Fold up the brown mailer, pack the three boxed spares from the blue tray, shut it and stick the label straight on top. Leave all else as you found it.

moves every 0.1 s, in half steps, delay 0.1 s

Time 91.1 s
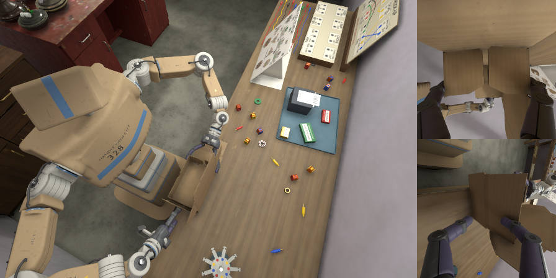C564 R467715272537566565533425558052t500466646i500534647e384653222 L490729332461538416591500458126t500578642i500423642e491679440

Lt500479508i500527509
Li500529509
Ri500500499
Lt500481506
hold
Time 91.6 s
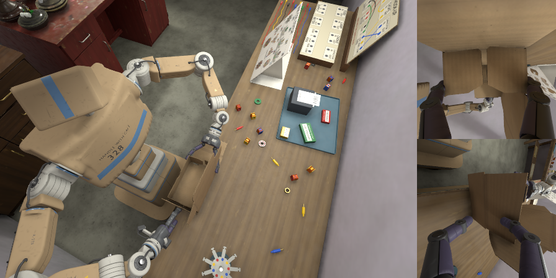C564 R467715272537566565533425558051t500466646i500533647e384653222 L490729332462538416591500459126t500576645i500420643e491679440

hold
L494504499
L494506499
L496510501
L496512501
hold
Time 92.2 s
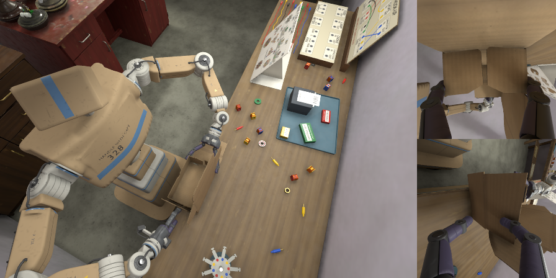C564 R467715272537566565533425558051t500466646i500533646e384653222 L490729332462537416591499458126t500576645i500420643e491679440

Ri500501501 L496512501
hold
Ri500501501
Ri500501500
R500496502498500500500
R503492507490496500500 Lt500482506i500532509
R509488514482490498500
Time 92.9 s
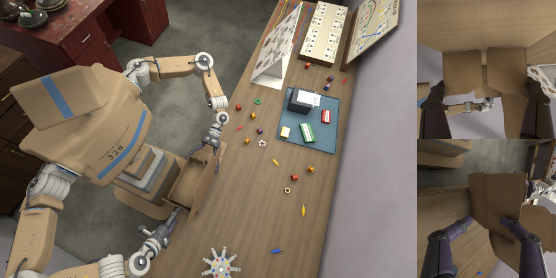C564 R467715272537567565533426558051t500466646i500533647e384653222 L490729332462537416591499458126t500576645i500420643e491679439

R517488528475488495500
R520492539473488492500i500502500
R522504550478492489500
R522520552482498488500
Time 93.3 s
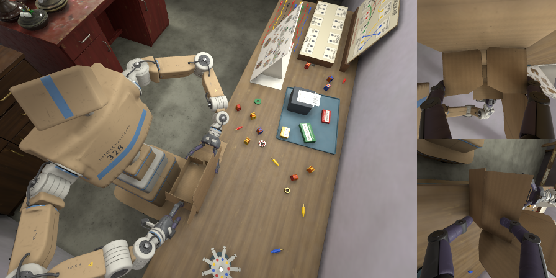C564 R470714277535576555524436573050t500466646i500532646e390647226 L490729332462537416591499458126t500576645i500420643e491679439

R519534545480504488500i500503501e539494520
R515540538471506490500
R506540532458510493500i500503501
R499536526448514493500
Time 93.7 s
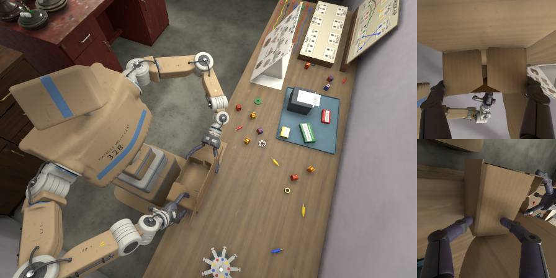C564 R474721285542581541522447582051t500466646i500533646e398645230 L490729332462538416591499458126t500576645i500420643e491679439

R494530521444518492500 Lt500482506i500533510
R492528519444520492500
R495528515445522491500i500498500e592462636
R498526510450522487500i500497500e584478646
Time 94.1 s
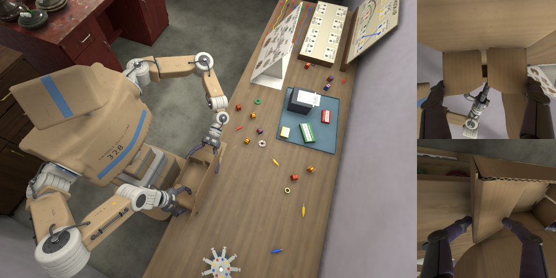C564 R474727289549587503531479593056t500465646i500537647e412637246 L490729332461537416591500458126t500577645i500419643e491679439

R499520504461518490500t500501500i500496500e562494625
R500514502473512492500i500496500
Rt500502500i500496500
R498502498494504499500i500496500
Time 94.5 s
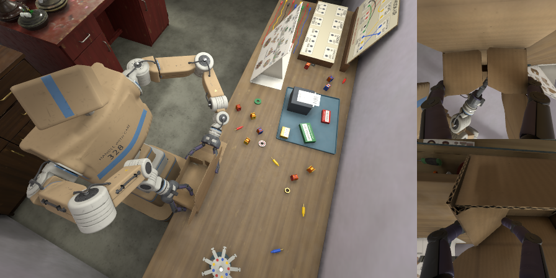C564 R474731290554581477540499592054t500465646i500536647e425634270 L490729332461537416591500458126t500577644i500419643e491679439

Ri500496500
Ri500495500
hold
Ri500495499 Lt500490504i500519507
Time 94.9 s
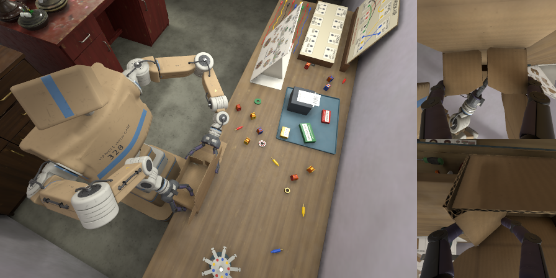C564 R474731290554581476541500591053t500466646i500535647e426634273 L490729332461537416591500458126t500577644i500419643e491679439

Rt500502500i500495499 L494510499t500499500i500502501
L492508498t500502499i500498499
Ri500495499 L491500496t500503498i500496498
R496498499 L491492494500498500500t500508495i500493495
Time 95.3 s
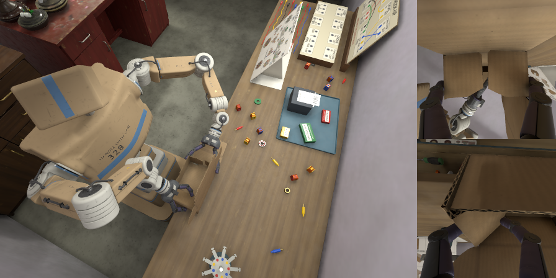C564 R475731289554581476541500591051t500466646i500533647e426634273 L490730332461538416591500458126t500580643i500417642e491680439

L491490496t500508494i500494495
hold
Ri500498500 Lt500502498i500499498
Li500502500
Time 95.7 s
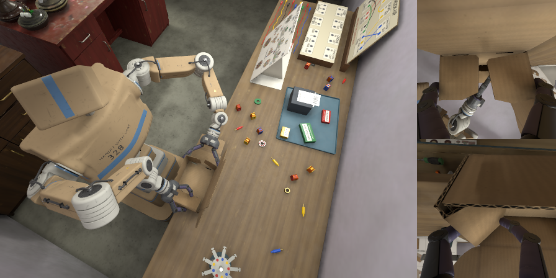C564 R474731289554581476541500591049t500466646i500532646e426634273 L489729331462538416591500459126t500589637i500410637e491680440

Ri500499500 Lt500494504i500511506
Rt500502499 Lt500488507i500519509
Lt500482508i500527511
Ri500500501
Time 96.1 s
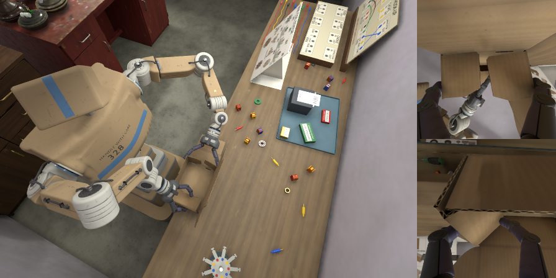C564 R474731289554581476541500591050t500465646i500532646e426634273 L489729331462538416591500459126t500584640i500418640e491680440

Lt500493503i500514506
Lt500489506i500516508
Rt500504500 Lt500492505i500513507
Rt500505500i500501500 Lt500494504i500510506
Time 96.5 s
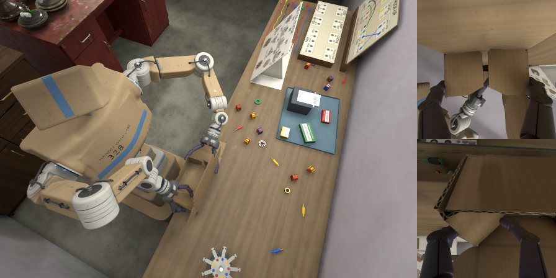C564 R474731289554581476541500591052t500464646i500532647e426634273 L489729332462538416591500459126t500578643i500420643e491680440

Lt500496502i500510504
Rt500506499i500501499 Lt500496502i500509504
Rt500506499 Lt500497501i500508503
Rt500507499 Lt500498501i500504502
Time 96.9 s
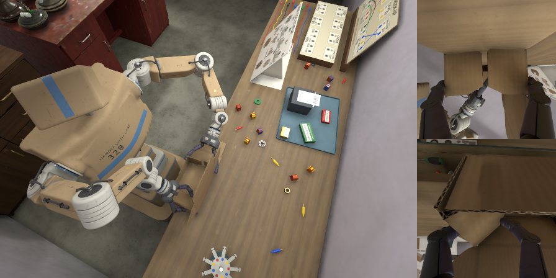C564 R474731289554581476541500591053t500464646i500534647e426634273 L489729332462538416591500459126t500579644i500419643e491680440

Lt500499500i500501500
Lt500502499i500498499
Lt500503498i500497498
Rt500506499i500498500
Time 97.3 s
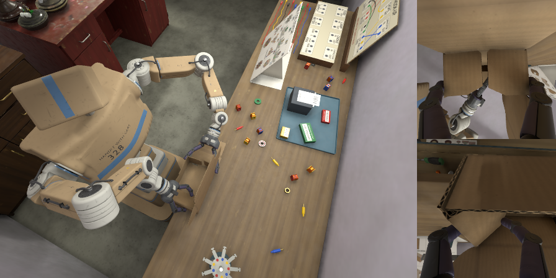C564 R474731289554581476541500591053t500466646i500535646e426634273 L489729331462538416591500459126t500581642i500416641e491680440

L496496497
Ri500497500
Lt500498501i500502501
Li500503502
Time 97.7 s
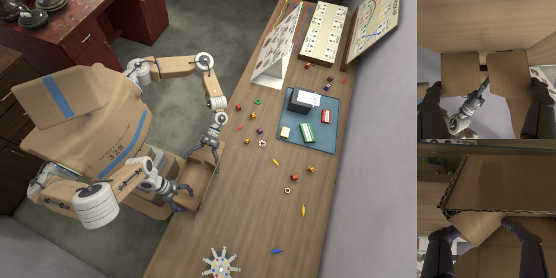C564 R474731289554581476541500591052t500467646i500535646e426634273 L489729331462538416591500459126t500584641i500414640e491680440

Ri500497500
Lt500495503i500509504
Rt500504499i500496500 Lt500490505i500517507
Lt500484506i500526509
L496498497t500485506i500525509
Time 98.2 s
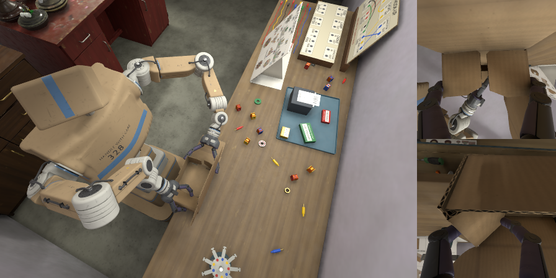C564 R474731289554581476541500591051t500466646i500533647e426634273 L489729331462538416591500459126t500580643i500419642e491680440

Lt500489504i500521507
R496500499t500510498i500487497 Li500521507
R496502499498500498500t500519495i500474492 Lt500490504i500519507
R495506497497500495500t500526492i500466487 Lt500494502i500514505
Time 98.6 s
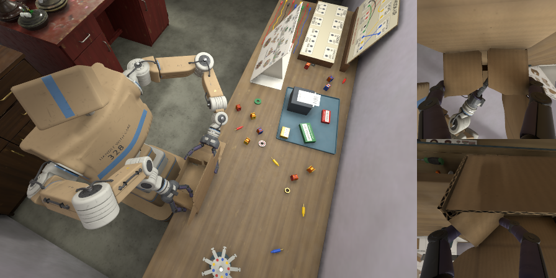C564 R474732289554581476541500591045t500467646i500528646e426634273 L489729331462538416591500459126t500578644i500420643e491680440

R495510497493500494500t500525492i500475491 Lt500497501i500509504
R495514497493502492500t500528490i500484495 Lt500499501i500506503
R494516501493500492500t500522493i500493500 Lt500500501i500504502
R496516501495500493500t500512498i500503504 Lt500500501i500502501
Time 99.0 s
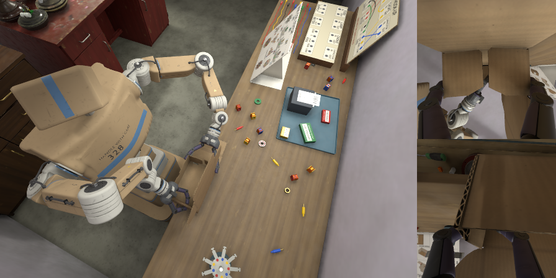C564 R474733287557577471542503591007t500481642i500505639e428636276 L489729332462538416591500459126t500580642i500419642e491679440

R496516501497500495500t500506500i500508505 Lt500499500i500501500
R498510502499500496500t500503500i500509504 Li500500501
Rt500501500i500509503 Lt500499500i500500501
Rt500499500i500507502 Lt500496502i500504502
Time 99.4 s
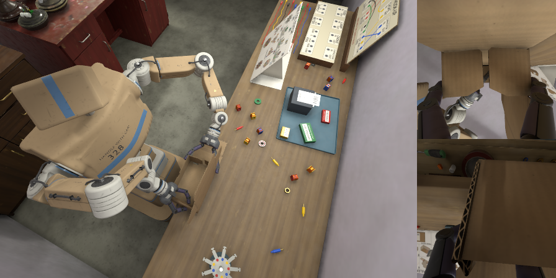C564 R473735287559574469542504591016t500481644i500514644e430639279 L489729331462538415591500459126t500582641i500417641e491680440

Rt500499500 Lt500494503i500508503
Rt500499501i500503501 Lt500495503i500507503
Lt500494503i500506503
Rt500507498i500491497 Lt500494503i500507503
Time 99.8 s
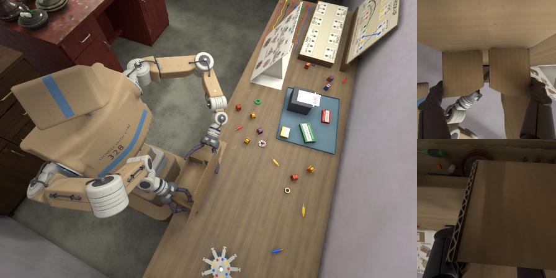C564 R474735287560574469542504591026t500478645i500520646e430639279 L489729331462538415591500459126t500581642i500419642e491680440

R496500497502498498500t500516494i500479491 Lt500493503i500509504
R495498495503496496500t500522491i500470486 Lt500494502i500508503
R495496495505494495500t500520491i500478489 Lt500496502i500505503
R495496497507494495500t500522491i500481492 Lt500497501i500504502
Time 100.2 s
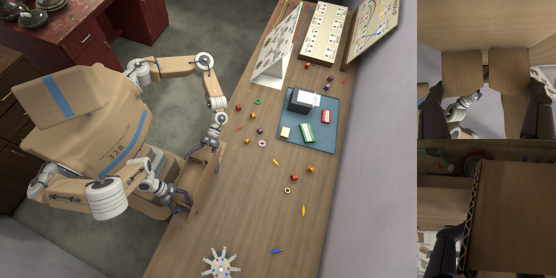C564 R473736286561574471540502592008t500484643i500508642e430639278 L489729331462538415591500459126t500579643i500419642e491680440

R495496497507492495500 Lt500497502i500506503
R495496495507492495500i500480491 Lt500498501i500505502
R495496495507492495500i500479489e489506455 Li500503501
R495496497507494495500i500478488e491516453 Lt500498501i500502501
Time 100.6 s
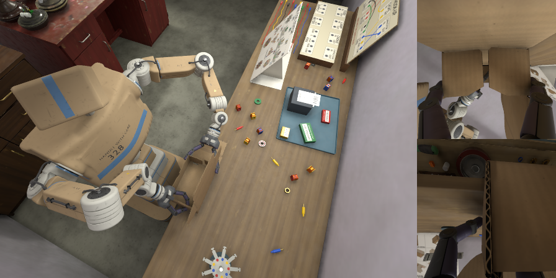C564 R473736285564573478536497593006t500487643i500510644e428639272 L489729331462538415591500459126t500581642i500419642e491680440

R495496497505494495500
R496496497503496495500e493516464 Lt500496502i500505502
R496498499503496496500 Lt500495502i500507503
Li500506503
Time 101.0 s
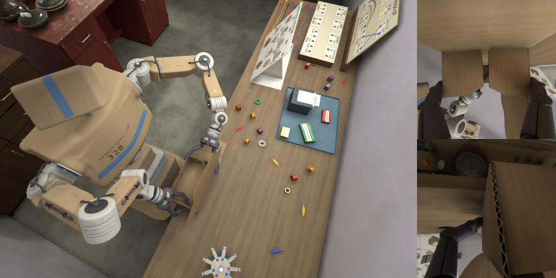C564 R472735285567572482532493594005t500488643i500510644e427641264 L489729331462538415591500459126t500580642i500419642e491680439

R498496500 Lt500495503i500506503
Lt500493503i500511504
Li500510504
Lt500495502i500507503
Li500506503
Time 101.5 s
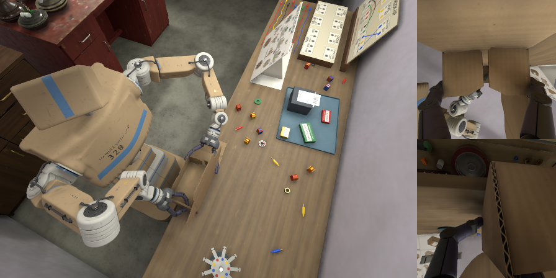C564 R473735285568572483532493595005t500488643i500510644e426642263 L489729331462538415591500459126t500580643i500419642e491680440

R496498499
Li500506503
Lt500497502i500504502
R496496499 Lt500498501i500503501
Lt500498501i500502501
Lt500499501i500501501
R496498499t500515494i500478490 Lt500498501
R496502499498502500500t500511496i500483493 Li500502501
R498506502498504500500t500509497i500486495 Lt500498501
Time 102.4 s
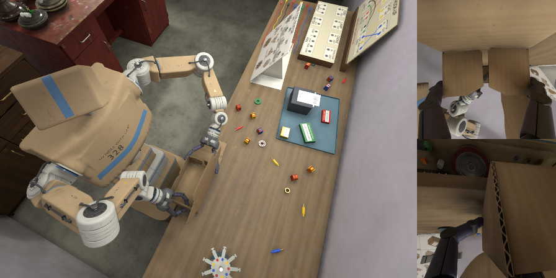C564 R472735284568572483532493595005t500489643i500511645e426642262 L489729331462538416591500459126t500581642i500417642e491680439

R498510502496506501500t500507497i500488495 Li500502501
R498514502493508503500t500507497i500490496 Lt500499500
R497520504491508504500t500506498i500491497 Lt500499500i500501500
R497520504491508504500t500505498i500492497
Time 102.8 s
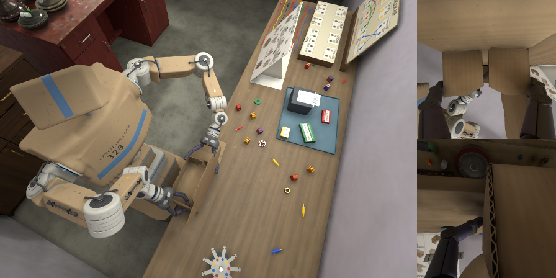C564 R473737284566571477536497593006t500488644i500511645e429643268 L489729331462538416591500459126t500581642i500418642e491680439

R498516502493508505500 Lt500499501
R497516504495508503500t500506498 Lt500496502i500505502
Ri500491497 Lt500492504i500511505
R500514502t500505499 Lt500488505i500516506
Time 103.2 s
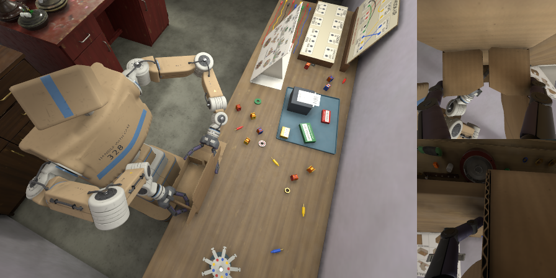C564 R472738284563573473539501592005t500489644i500510645e431644272 L489729331462538416591500459126t500581642i500419642e491680439

Li500515506
Lt500491503i500513505
Lt500492503i500512505
Lt500494503i500510504
Rt500509497i500486494 Lt500495502i500507503
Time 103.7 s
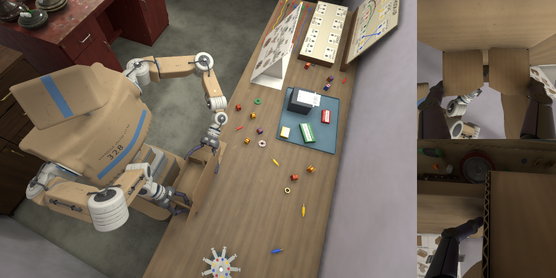C564 R472739285562574474539500592004t500489645i500510645e431644271 L489729331462538416591500459126t500580643i500420642e491680439

Rt500516492i500476487 Lt500496502i500505502
Rt500519490i500472483 Lt500498501i500502501
R502514502t500520490i500471483 Li500501501
Rt500519490 Lt500498501
Lt500498501
Lt500499501i500502501
Li500501501
Lt500498501i500502501
Li500502501
Lt500498501i500502501
R498498500500500500500
hold
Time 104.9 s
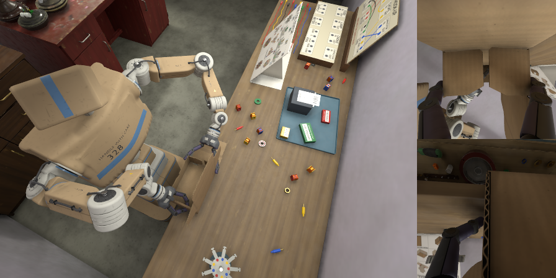C564 R472739285562574474538500592003t500490644i500509645e431644271 L489729331462538416591500459126t500581642i500418642e491680439

hold
hold
hold
hold
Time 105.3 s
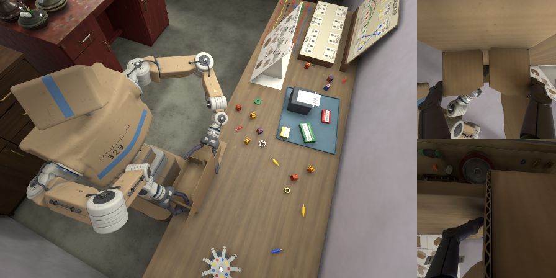C564 R472739285562574475538500592003t500490644i500509645e430644270 L489729331462538416591500459126t500581642i500418642e491680439

R496498499500500500500
hold
hold
R498498500
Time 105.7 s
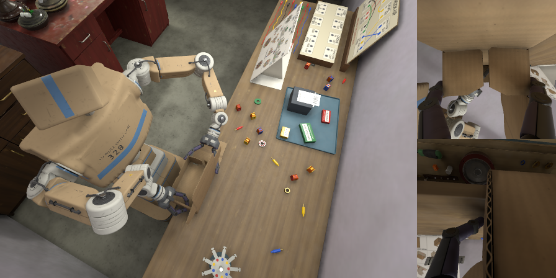C564 R472739285562575475538500593003t500490644i500509645e430644270 L489729331462538416591500459126t500581642i500418642e491680439

R498500500t500515493i500477488
R500508500496504497500t500505498i500492497
R502514500493506494500t500499500i500501500
R502516500t500497500i500503500
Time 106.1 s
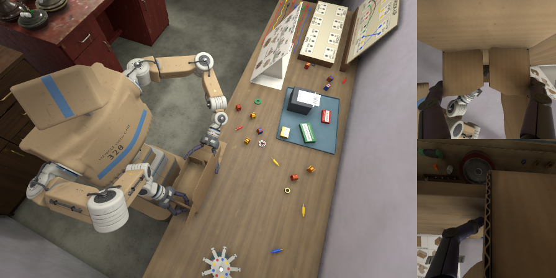C564 R472739285562574473539501592004t500489644i500510645e430644271 L489729331462538416591500459126t500581642i500418642e491679439

hold
hold
R504512499495504495500
hold
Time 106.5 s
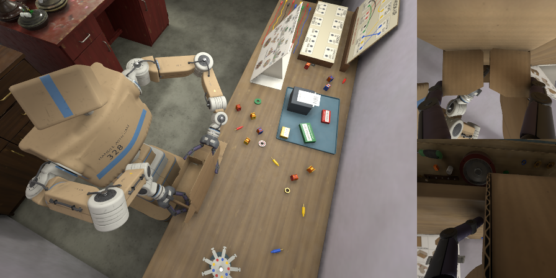C564 R471739285562574474539500592010t500487644i500513645e431645271 L489729331462538416591500459126t500581642i500417642e491680439

R505514497
Lt500497501
Ri500498500 Li500504501
Li500504502
Ri500498499 Lt500496502i500507503
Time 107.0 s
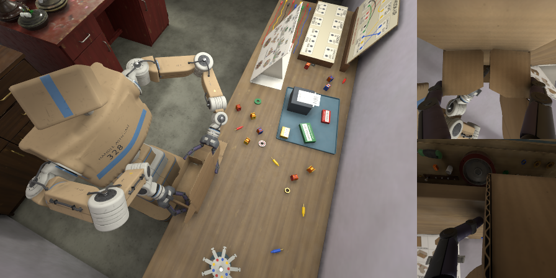C564 R471739285562574474539500592010t500487644i500513645e431645271 L489729331462538416591500459126t500580642i500417641e491680439

Lt500492504i500513506
Lt500487506i500521508
Lt500488505i500519507
Lt500510494i500499500
Lt500513492
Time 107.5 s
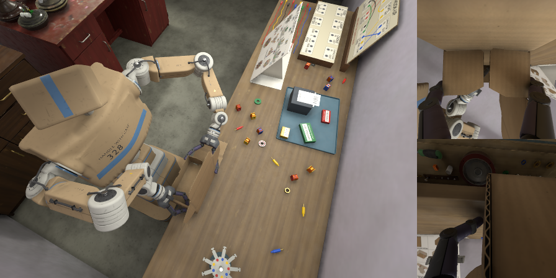C564 R471739285562574474539500592010t500486644i500513645e431645271 L489729331462538416591500459126t500579643i500419642e491680439

Lt500513491
Lt500509493i500501500
Lt500500499
Lt500496503
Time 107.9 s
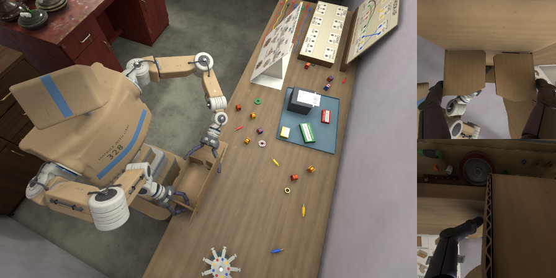C564 R471739285562574474539500592010t500486644i500513645e431645272 L489729331462538416591500459126t500593634i500418642e491680439

Lt500494505
hold
Lt500495504
Ri500499500 Lt500492505
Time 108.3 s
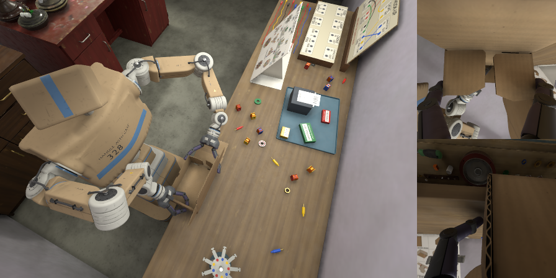C564 R471739285562574473539500592010t500486644i500513645e431645272 L489729331462538416591500459126t500590637i500418642e491680439

Lt500490506
Lt500489506
Rt500501500
Lt500495502
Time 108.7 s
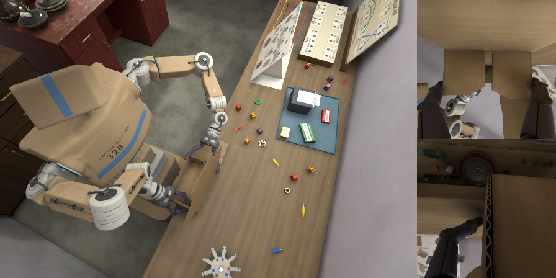C564 R471739285562574473539500592010t500486644i500513645e431645272 L489729331463538415591500459126t500583641i500418642e491680439

Lt500500499
Lt500504497
R505512497t500498500i500501501 Lt500506496
R504506499495506497500
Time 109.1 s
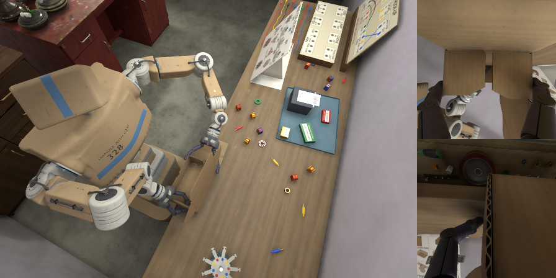C564 R471739285562573473539500592009t500487645i500513645e431645272 L489729331462538416591500459126t500585639i500418642e491680439

R502500498i500502501 Lt500499500
R500490502495508495500 Lt500495502
R495482503495510495500i500501500 Lt500495503
R493480505
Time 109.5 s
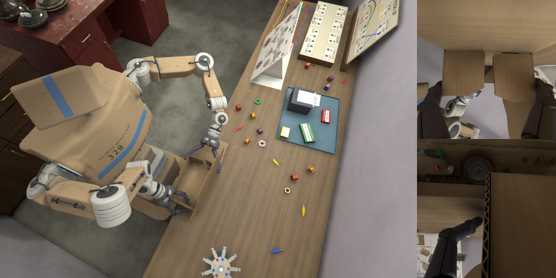C564 R472738285562573471541501591014t500485645i500515646e431645274 L489729331462538416591500459126t500587637i500417641e491680439

R494484501496506499500i500499499 Lt500498501i500503501
Lt500499501i500504502
Ri500498499
Ri500497499
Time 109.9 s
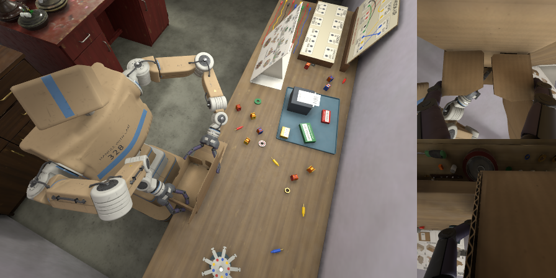C564 R471736286561572468544502590016t500484645i500517646e432643278 L489729331462538416591500459126t500586638i500417641e491679439

hold
Rt500501499i500496498 Lt500501499i500499500
Li500499500
Li500501500
Rt500502500
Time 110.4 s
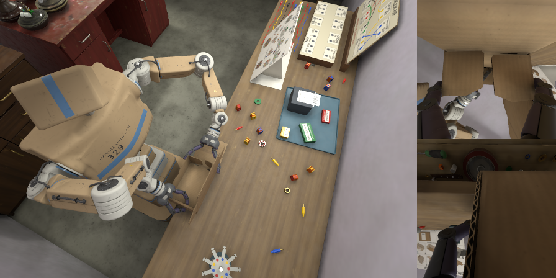C564 R471736285561572467545503589015t500484644i500515645e432643278 L489729331462538416591500459126t500588637i500416640e491679439

Ri500497499 Lt500499501
Lt500498501
Lt500497502
Rt500502499 Lt500496502
hold
Lt500497502
Lt500498502i500501501
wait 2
R496498499502498498500t500502500i500497500 Lt500501498
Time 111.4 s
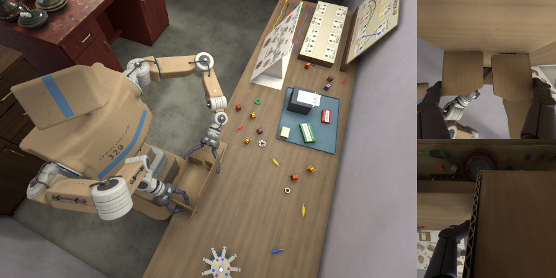C564 R471736285561572467545503589013t500484645i500515645e432643278 L489729331462538415591500459126t500586639i500416640e491679439

R496498499504496499500t500510496i500485494 Lt500502498
R496496499504494499500t500519492i500474487 L498498498t500502497
R496496497504492499500t500519490i500473485
R496496497506492499500t500519491i500476488 L500496498t500499500
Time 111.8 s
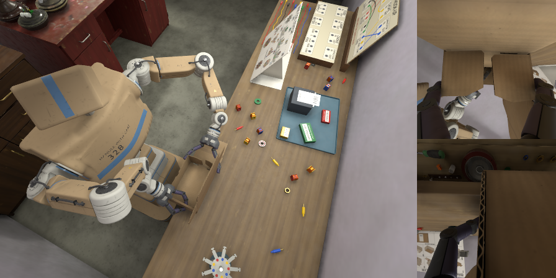C564 R471736285562572470543501590004t500488644i500509643e431643276 L489729331462538416591500459126t500588637i500416640e491680439

R495498497507492497500t500513495i500483493 Lt500499502
Rt500507498i500492497 L498498498
Rt500506498i500492497 L498498498t500498503
Lt500497503
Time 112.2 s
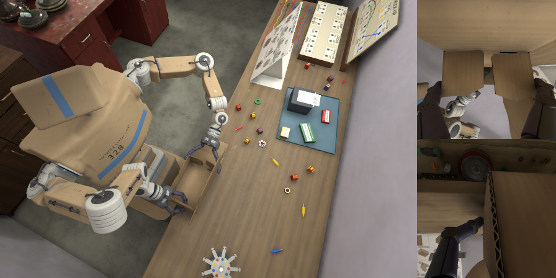C564 R471736285564573476538497592004t500489644i500509644e430643270 L489729331462538416591500459126t500588637i500416641e491679439

Lt500496503
R496498499500498498500t500509497i500490496 Lt500495503
R496496499502496498500 Lt500494502
R496496499503496496500 Lt500495500
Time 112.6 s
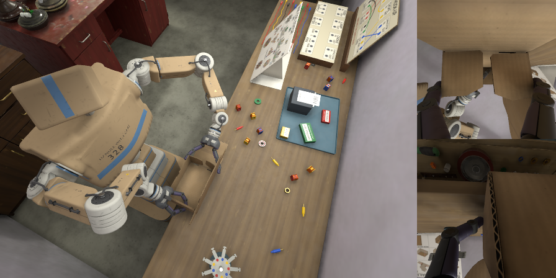C564 R471736285565572477537497593005t500488645i500510645e430643270 L490729331462538415591500459126t500587639i500416640e491679439

R498496500503498496500 L496496497500500500500
R498498500
L498496500
hold
